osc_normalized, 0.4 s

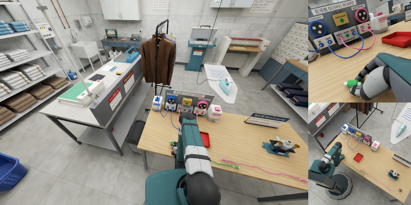R 427 -33 812, 73 43 -52, 51 -86 0, 5, tips 16 32 124, 16 59 125, 7 44 68. Base. Camera 22 167 1726, 72 -5 -69, -7 -100 0

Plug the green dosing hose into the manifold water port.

[0.067, -0.012, 0.231, 0.084, 0.023, -0.029, 1.00, 0.006, 0.076, -0.025, 0.019, -0.085, -0.037, 0.000, 0.000, -0.019, 0.000, 0.000, 0.000]
